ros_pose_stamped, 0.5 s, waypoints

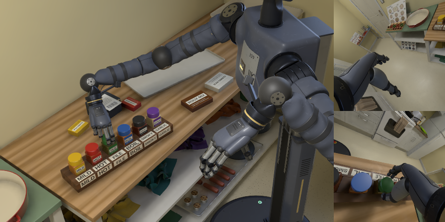R 620 -173 119, 0 0 -100, -10 100 0, 57, tips 15 10 124, 23 82 125, 6 83 125, -10 40 66, -21 40 59. L 373 440 464, 0 0 -100, -100 0 0, 96, tips 15 12 123, 21 -106 124, 4 -106 125, -13 -107 122, -28 -104 102. Base. Camera 678 1171 1238, -17 -77 -61, -96 27 -6
right_pose: {position: {x: 0.6203, y: -0.1733, z: 0.1191}, orientation: {x: 0.048, y: -0.999, z: 0.000, w: 0.001}}
right_gripper: {position: 0.0572}
right_thumb: {thumb_x: 0.0146, thumb_y: 0.0103, thumb_z: 0.1243}
right_index: {index_x: 0.0235, index_y: 0.0824, index_z: 0.1253}
right_middle: {middle_x: 0.0064, middle_y: 0.0826, middle_z: 0.1252}
right_ring: {ring_x: -0.0100, ring_y: 0.0400, ring_z: 0.0659}
right_little: {little_x: -0.0213, little_y: 0.0396, little_z: 0.0590}
left_pose: {position: {x: 0.3731, y: 0.4396, z: 0.4636}, orientation: {x: -0.707, y: 0.708, z: 0.000, w: 0.000}}
left_gripper: {position: 0.0960}
left_thumb: {thumb_x: 0.0150, thumb_y: 0.0120, thumb_z: 0.1231}
left_index: {index_x: 0.0211, index_y: -0.1057, index_z: 0.1242}
left_middle: {middle_x: 0.0040, middle_y: -0.1062, middle_z: 0.1253}
left_ring: {ring_x: -0.0125, ring_y: -0.1069, ring_z: 0.1215}
left_little: {little_x: -0.0281, little_y: -0.1044, little_z: 0.1022}
base: {forward: 0.0000, left: 0.0000, turn_left: 0.000}

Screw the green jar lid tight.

right_pose: {position: {x: 0.6216, y: -0.1742, z: 0.1170}, orientation: {x: 0.047, y: -0.999, z: 0.001, w: 0.001}}
right_gripper: {position: 0.0462}
right_thumb: {thumb_x: 0.0146, thumb_y: 0.0153, thumb_z: 0.1243}
right_index: {index_x: 0.0235, index_y: 0.0774, index_z: 0.1253}
right_middle: {middle_x: 0.0063, middle_y: 0.0767, middle_z: 0.1252}
right_ring: {ring_x: -0.0101, ring_y: 0.0402, ring_z: 0.0654}
right_little: {little_x: -0.0210, little_y: 0.0396, little_z: 0.0591}
left_pose: {position: {x: 0.3735, y: 0.4403, z: 0.4632}, orientation: {x: -0.707, y: 0.708, z: -0.001, w: 0.000}}
